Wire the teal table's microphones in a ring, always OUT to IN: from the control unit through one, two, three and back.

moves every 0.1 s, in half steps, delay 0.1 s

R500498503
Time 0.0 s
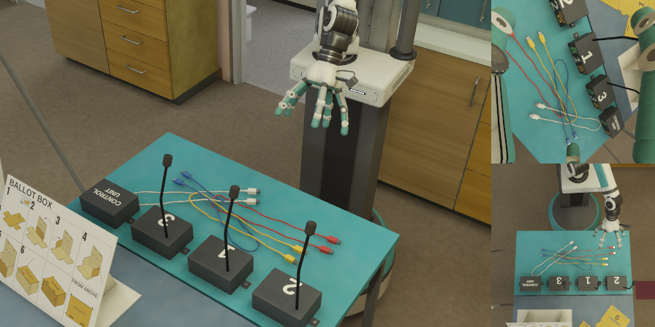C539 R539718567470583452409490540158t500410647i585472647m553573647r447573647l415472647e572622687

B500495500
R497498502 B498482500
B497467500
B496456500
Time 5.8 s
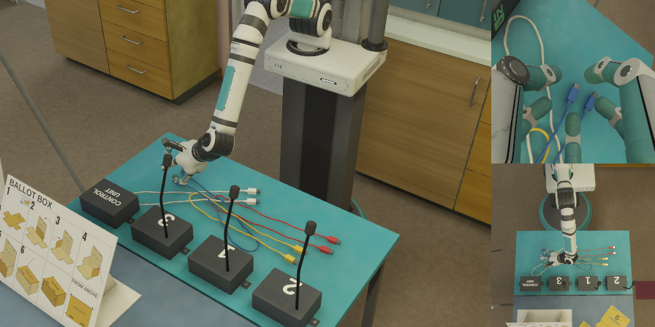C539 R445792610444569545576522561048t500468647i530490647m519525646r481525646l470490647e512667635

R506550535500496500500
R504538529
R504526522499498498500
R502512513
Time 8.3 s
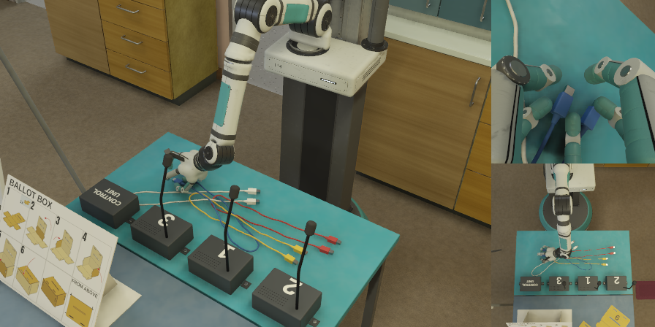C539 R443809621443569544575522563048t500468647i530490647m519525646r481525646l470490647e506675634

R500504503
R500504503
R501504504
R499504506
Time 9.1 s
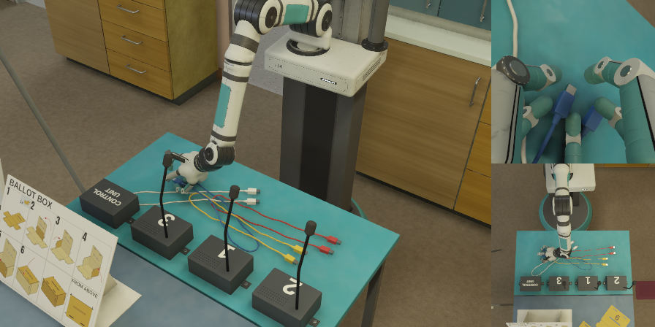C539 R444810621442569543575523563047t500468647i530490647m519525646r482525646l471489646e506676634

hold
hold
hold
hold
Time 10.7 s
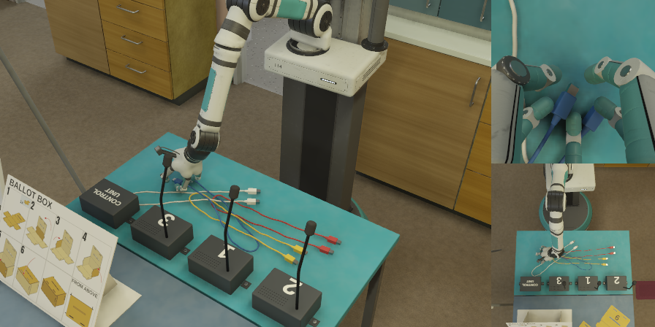C539 R442811622458584533579516559047t500468647i530490647m519526646r482525646l471491646e501670641

Rr497501501
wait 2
R501498502506498511500
R504494499512496519500l494498502
R505494496516498521500r498502501
R503496498514500519500t500502500i498500500m499500500r501500500l500500501
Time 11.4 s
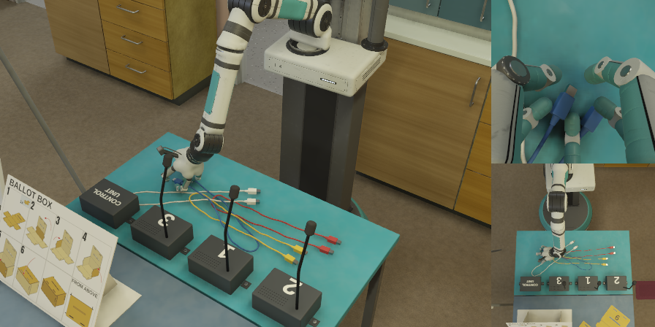C539 R443810622452580536577519561048t500468647i530490647m519526646r480525647l469491647e503671639

R503500498508500514500t500502499i497501499m499499499r503498499l503500499
R503502500t500507497i489503496m494492496r508490495l512503495
R503502500501500502500t500513494i481506491m489484492r513483491l520506491
R503502500t500518491i475508486m485479487r516478486l525509486
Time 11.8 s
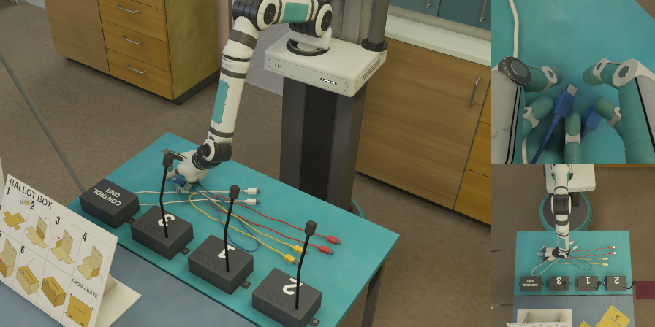C539 R443810622445573541575522562041t500471645i526491645m517523645r483523646l473491646e505674635

Rt500514493m488484489l520508488
Rt500509496i489504494m493490494r506484491l515510491
Rt500505499i495502498l512512492
hold
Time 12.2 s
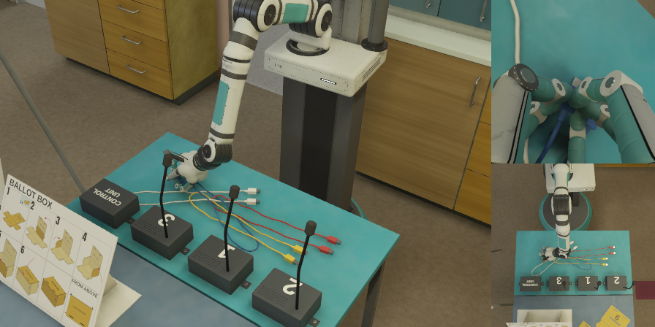C539 R444810621445572541575521563011t500487639i506497635m507509638r496515640l487489640e505675635

R500500500i496502498l512512491
hold
hold
R500492503i496502497
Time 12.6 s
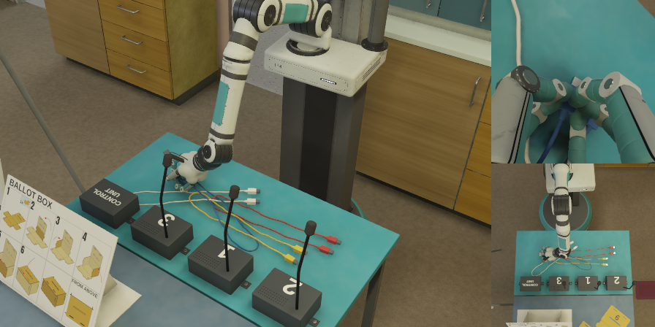C539 R444811621445572541575522563011t500487640i506497636m507509638r496515640l487489641e505675634

R500486503
R500476503
R500468503r503485491
R501478502
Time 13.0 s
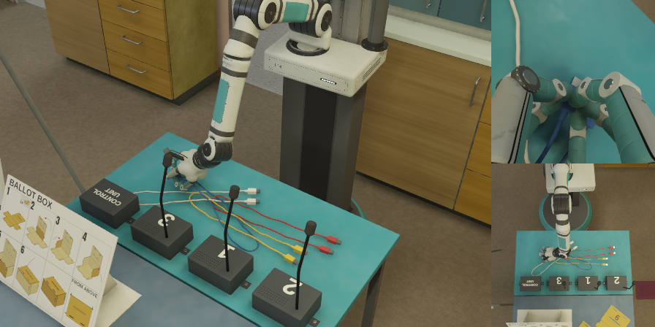C539 R444808621445572541575522563011t500487640i506497636m507509638r496515640l487489641e506673635

R501492502
hold
R500498503
R500496503
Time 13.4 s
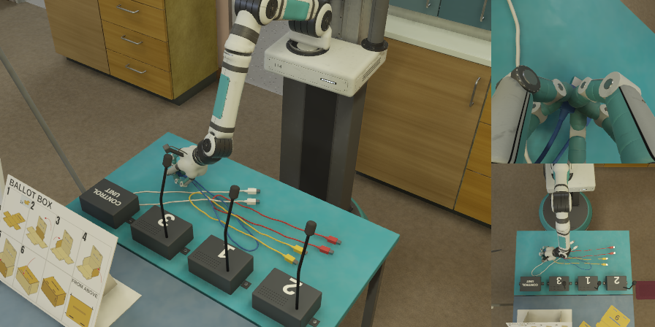C539 R444805621445572541575522563011t500487640i506497636m507509638r496515640l487489641e507670636

R494488502500492500500
R487478502500484500500
R476468505498470501500
R463466507500458503500
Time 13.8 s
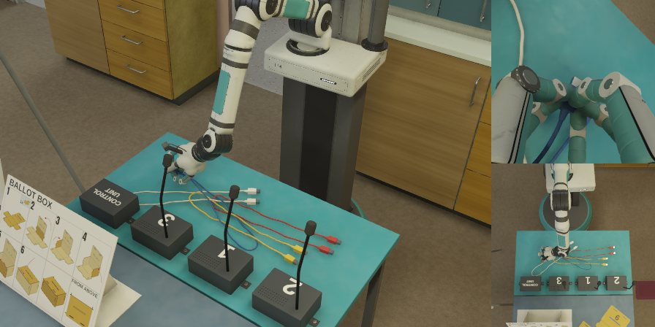C539 R442802621441572536569522569011t500487640i506497636m507509638r496515640l487489641e507668638

R455474513500452503500
R450482520498450501500
R450488523498450501500
R455494523498454501500
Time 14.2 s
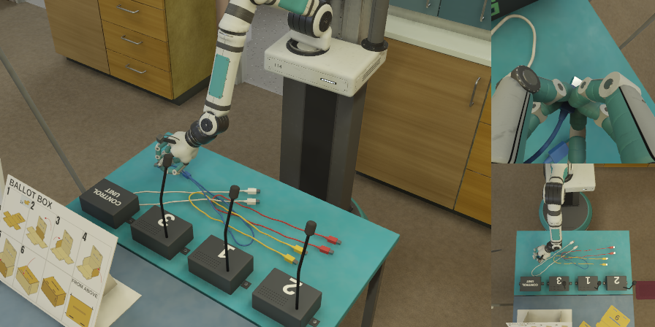C539 R430797624431571509536523591011t500487640i506497636m507509638r496515640l487489641e502659649

R460498523498458501500
R460502523500460503500
R459506518500458503500
R458512511498458501500
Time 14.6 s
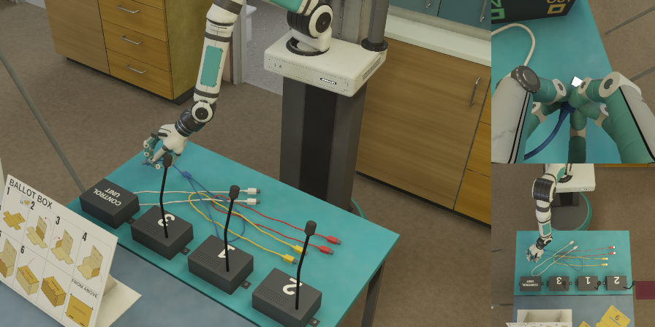C539 R421797628430571487506523597011t500487640i506497636m507509638r496515640l487489641e494658658

R459514508498458501500
R461516501498458501500
R462520493498458501500
R462522489498458501500
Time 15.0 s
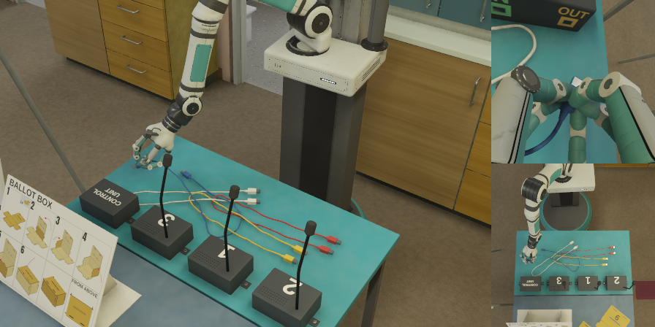C539 R412802628437570466476524594011t500487640i506497636m507509638r496515640l487489641e485663667

R465520486497458500500
R467518482497458500500
R470518480498460501500
R476514481498468501500
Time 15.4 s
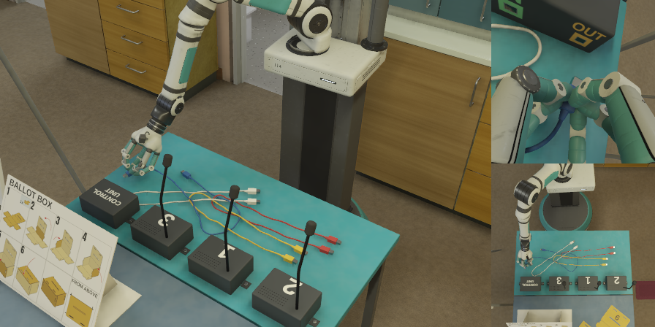C539 R405806624449570450452525584011t500487640i506497636m507509638r496515640l487489641e479669671

R481508482498478501500
R484506479
R487504480500496500500
R493502488
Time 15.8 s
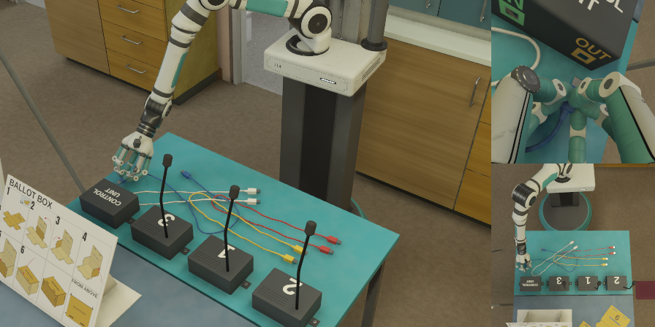C539 R401809619456569443441525577011t500487640i506497636m507509638r496515640l487489641e475676672

hold
hold
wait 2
R503496500
hold
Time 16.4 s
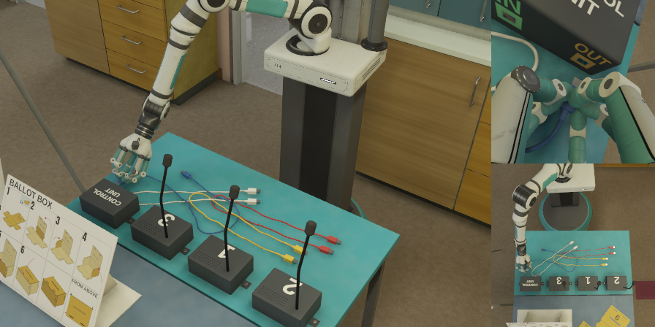C539 R400809618456569443441525576011t500487640i506497636m507509638r496515640l487489641e475677672

R504496499
hold
hold
hold
R498500497497500502500
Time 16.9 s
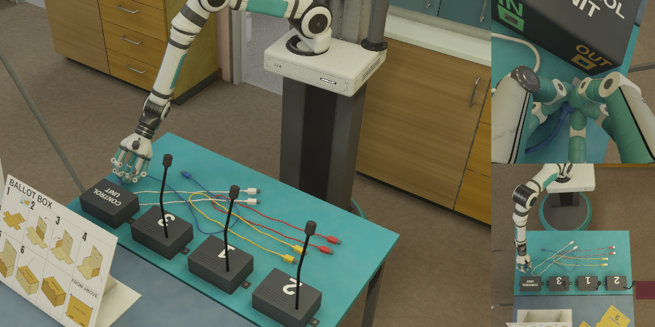C539 R401809618456569443441525576011t500487640i506497636m507509638r496515640l487489641e475676672

R496500491495498504500
R493500488495498504500
R493498488495498504500
R494498489
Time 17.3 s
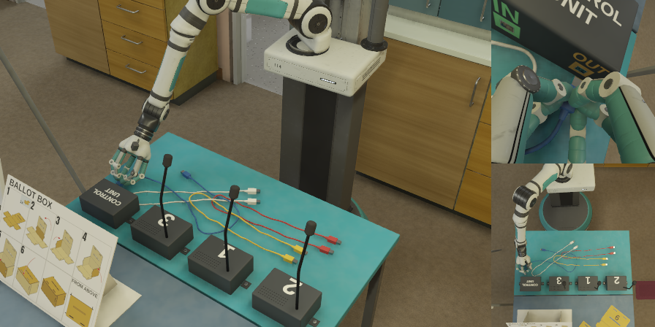C539 R399809616455566440439526575011t500487640i506497636m507509638r496515640l487489641e474679671

R493498490
R494498492
R497498492
R498496494
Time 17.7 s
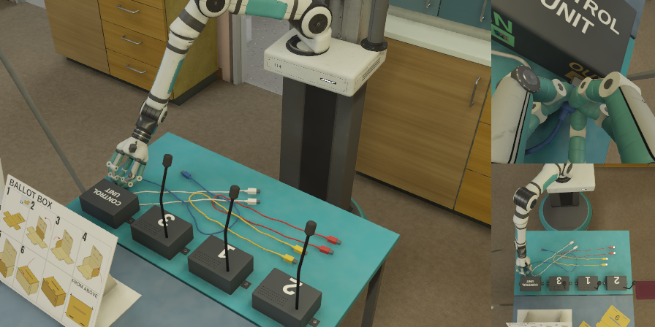C539 R397809614455566440439526575011t500487640i506497636m507509638r496515640l487489641e474680671

hold
Rt500504497
hold
R499498498498500501500t500507495i492503494m491489491r505481488l516513487
R498498497490500507500t500513492i486505488m488484485r509476481l523516481
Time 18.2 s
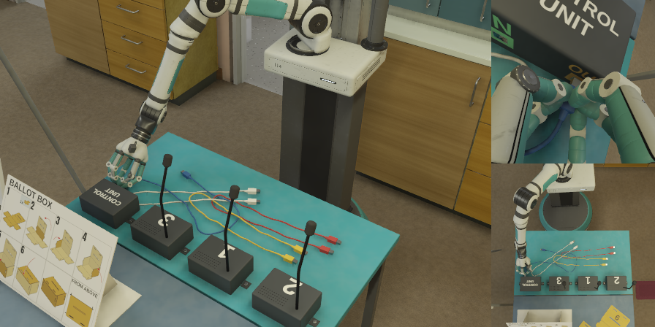C539 R397809613455566440439526575010t500487639i506497636m507509638r496515640l487489641e474680671

R496496495484500512500t500513491i486506488m487483484r510475480l523516480
R493496490489500508500m487483483l523517479
R489494486r510476480
R488496481
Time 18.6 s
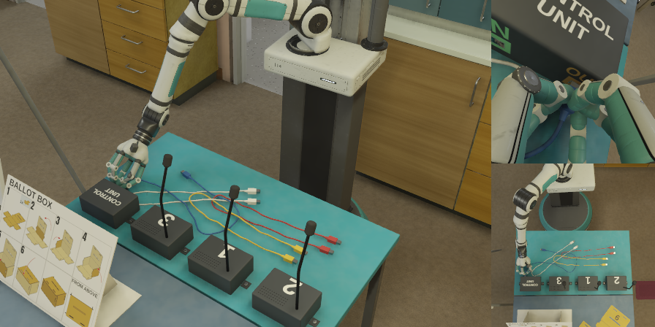C539 R396809612452559436438529573009t500489638i503499634m507509638r497514640l488489640e473682671

R487496480m487483484l523517480
R488496481i488504490
hold
hold
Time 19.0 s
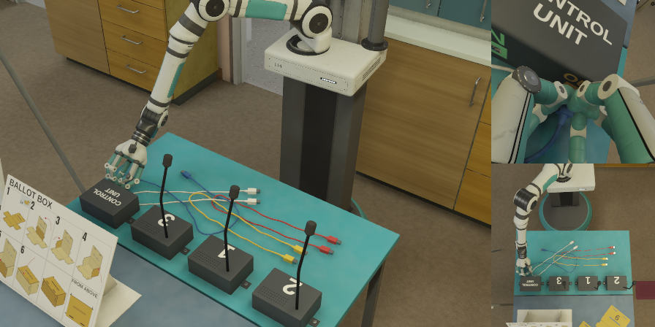C539 R396809611452559436438529573008t500489638i503499634m507509638r497514639l488488640e473683670

R488496484497500502500
R486496481
R486496478
R488496481
Ri490503492r509476481
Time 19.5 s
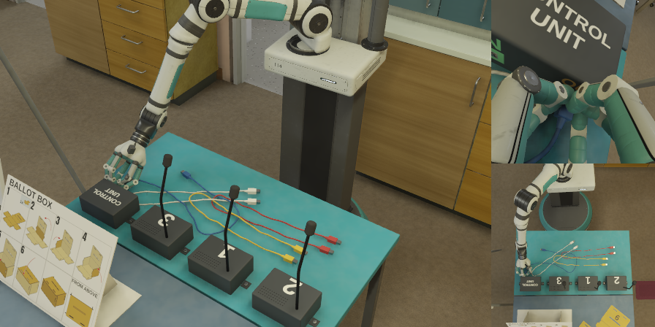C539 R395809610451559435438529573008t500489638i501500633m507509638r498514639l488489640e473684670

hold
hold
R494498492t500508495i493502495m489485487r510480485l520513484
R500496500t500498501i505498504m496496498r502492496l508507495
R502496499t500486507i520493512m506510507r492506505l492501505
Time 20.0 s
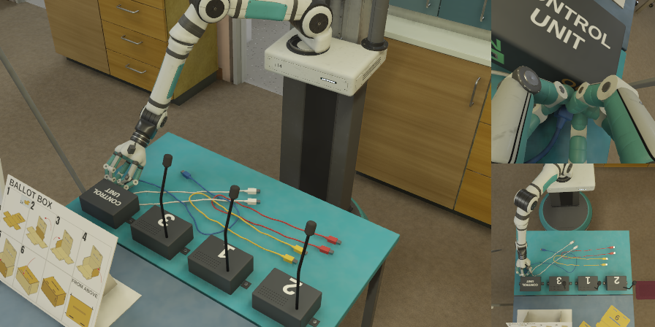C539 R395809610451558435438529573008t500489638i502500633m507508638r498514639l488489640e473684670

R502496499500498503500t500483508i526492513m509515508r488512507l485498507
R506488505496496511500t500482508i529491513r486512507l483499507
R509482508495494516500t500491506i515495509m503505504r491502504l491504504
R506486505497496512500t500501502i503499505m497496501r500493501l497504501
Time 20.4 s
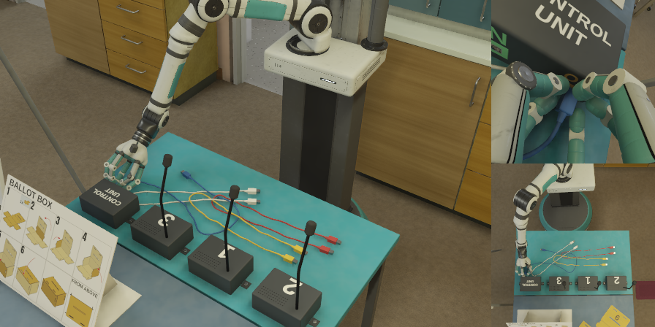C539 R396807612450555433435527571038t500474646i518494643m515521646r486525647l474488647e473683671

R504496502498498504500t500509500i496501503m494492500r505489500l501503499
R503500500t500512499i499500501m497495499r507490499
R504502502t500506500i497501501m497495500r500499499
R505502504t500503500i499500500m499498500r501498498l501501500
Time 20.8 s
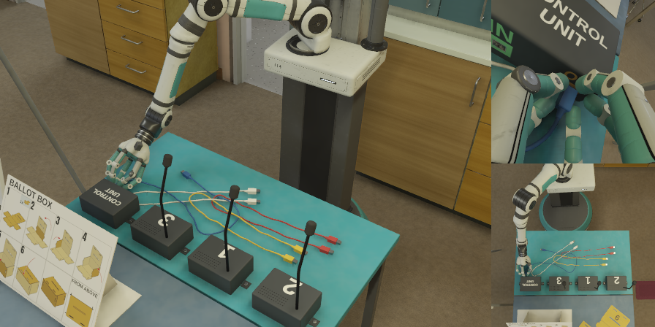C539 R397807612449552432433526570022t500483647i516495646m511515646r488518648l474491647e472683672

R505502504t500510494i483505491m489486491r512482489l518507492
R505504504t500521485i470510477m481475477r521470476l532511480
R505502504t500525481i467511470m479472470r523465468l537514472
Rt500517487i475508478m484478478r516470474l528514478
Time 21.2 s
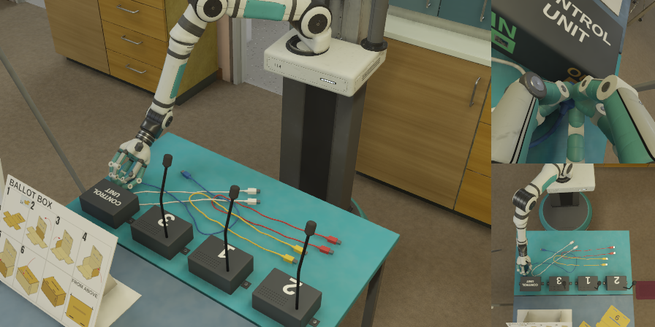C539 R397808613449552432433526570007t500490643i508498642m505508643r495514645l482490644e472684672

Rt500517488i476508479r515471475l525515480
Ri476508480m484478479
hold
Rl524515481
R502498503i477507480r515472476l523515481
R500500503t500516489m485479480
R496500501i477507481l523515482
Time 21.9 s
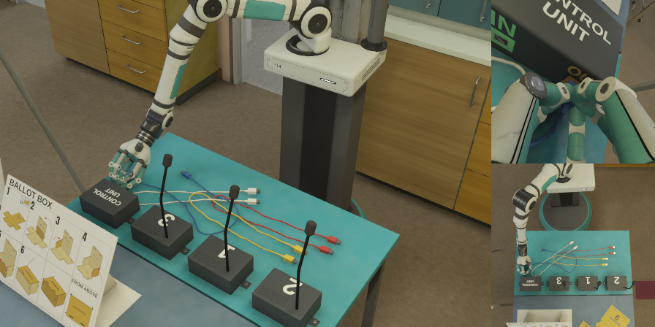C539 R397808613449552431433526570006t500490642i507498642m506508643r496513645l485489643e472684672

R494500495r514472477
R491498492
R490498487t500516489i478507481l522515482
R488498484m485480481l522515483
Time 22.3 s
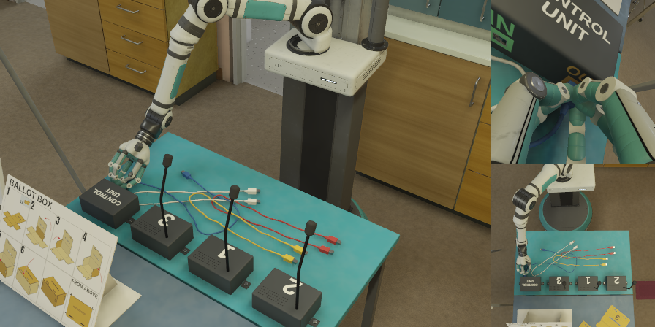C539 R397808613449552431433526569006t500490642i507498642m505508643r496514645l485489643e472685672

R485498484i478507482r514473477
R485498484
hold
hold
R494498495
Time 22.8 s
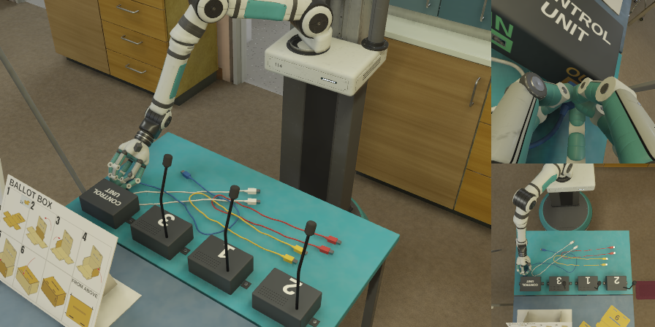C539 R397808613450553432433526570006t500490642i507498642m505508642r496514645l485489643e472685672

R500500503
R502500503
hold
Rm486480481
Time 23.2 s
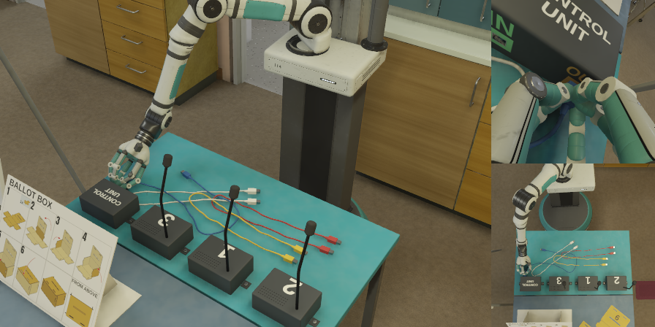C539 R397808613449552431433526569006t500490643i507498642m505508643r496514645l485489643e472685672

hold
Rt500515490i479507483m486480482r514474478l522512484
R501500502498500501500t500507495i488504490m492488489r509482486l514509490
R502500503495500504500t500491501i508498500m504505499r497499497l498506499
Rt500479503i522493504m512517503r488512501l486502503
R504498505t500479504i522493505m513518505r486513502l484502503
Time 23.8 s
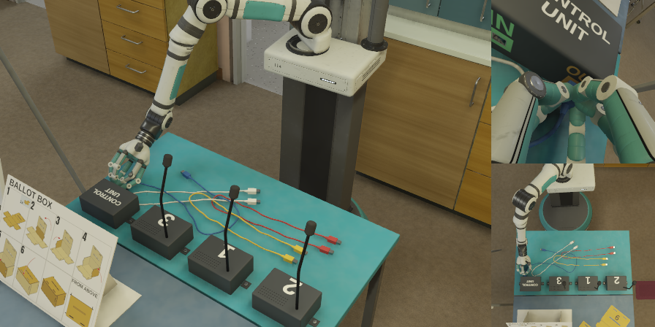C539 R397808613449550430433526569008t500489642i509497642m506508642r496514644l485488643e472686672

R506496508t500487503r485513503l484499503
R508492511r493505501l488500502
R518486517500504500500r498501500
R526478521502510499500l494501501
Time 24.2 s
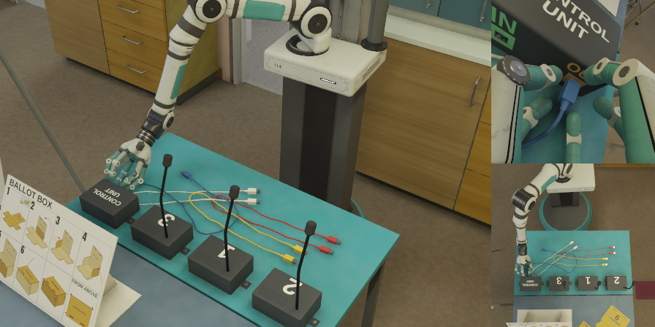C539 R398808614448550430433526569048t500469646i529490646m518525647r481527646l469489646e472685673

R532474519503524498500r500499500
R539474516503536498500l501500500
R546476511505544496500l505500500
R547476510505548496500
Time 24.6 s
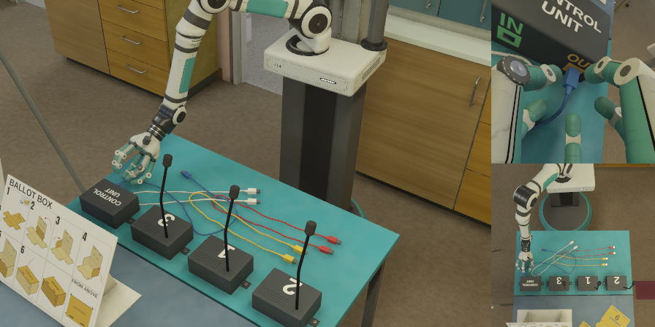C539 R404803619438552441445526580049t500468647i530490647m519526647r481526646l464490647e476676670

R549478509504548495500
R549480509504550495500l502500499
R551482505504550495500
R551484502502548493500
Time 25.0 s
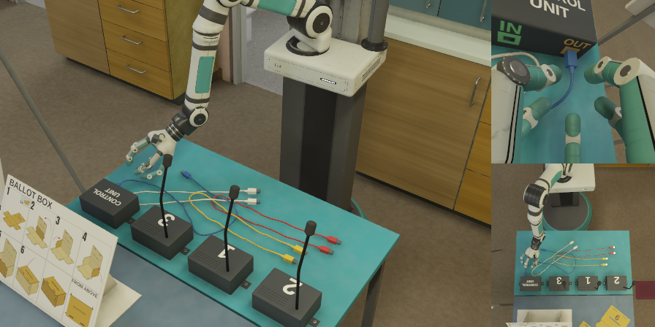C539 R414799622424556467478525594048t500468647i530490647m519526647r481526646l469490647e487667659

R550486500502548493500
R550490497501550494500
R551492495500550493500
R552494493500550493500
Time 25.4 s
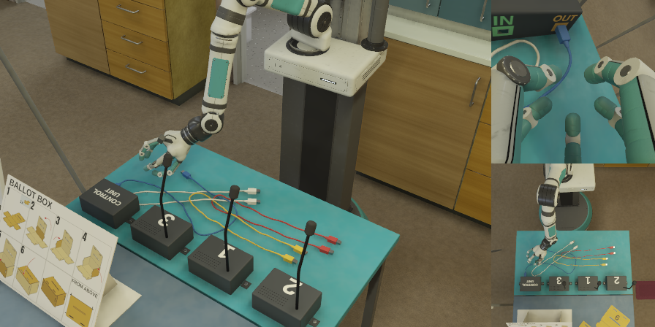C539 R425797622420560497515524596048t500468647i530490647m519526647r481526646l470490646e499663648

R551496492500550493500
R554498492498552494500
R557500493497558492500
R561504495497562492500
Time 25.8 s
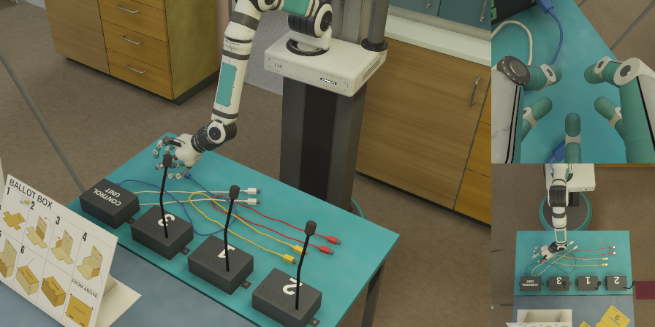C539 R436796622428564525550524583048t500468647i530490647m519526647r481526646l470490646e507663641

R556508495495556494500
R546510501495546494500
R526514505496532495500
R512518509499518498500
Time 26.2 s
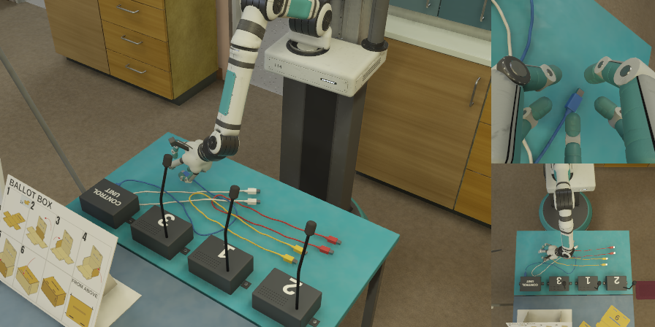C539 R449798621447569549580522555048t500468647i530490647m519526647r481526646l470490646e510667635

R503514508499508498500
hold
R500500503500500500500
hold
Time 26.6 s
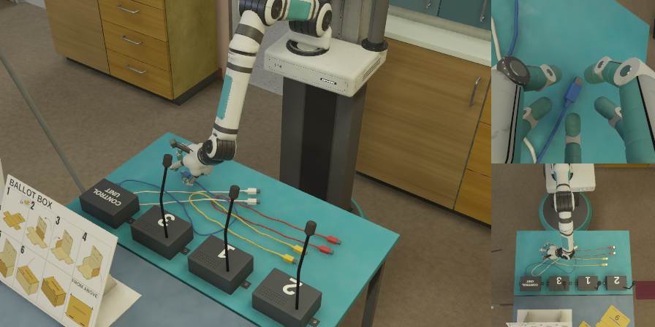C539 R451801622452570553585522548048t500468647i530490647m519526647r481526646l470490646e509670634

hold
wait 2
R498500504
hold
hold
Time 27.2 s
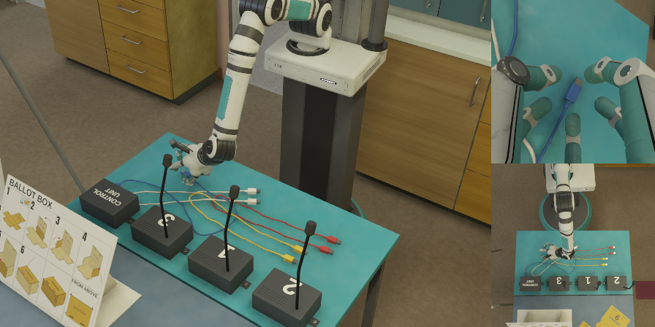C539 R451801623452569553585522548048t500468647i530490647m519526647r481526646l470490646e509670634

R500498503
hold
R499500508
R498508524
R497516532500502500500
R495520534
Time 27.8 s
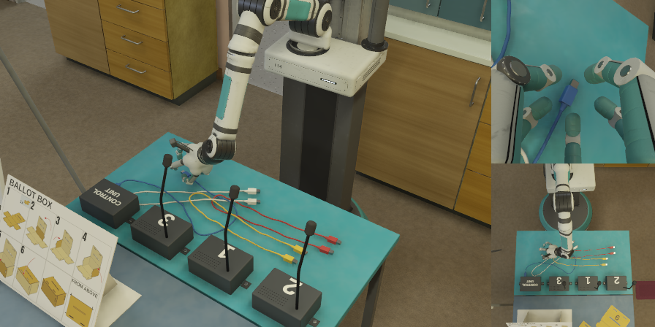C539 R450802626452569553585522548048t500468647i530490647m519526647r481526646l470490646e509670635

R496520528
R497520520
R496518511
R498516507
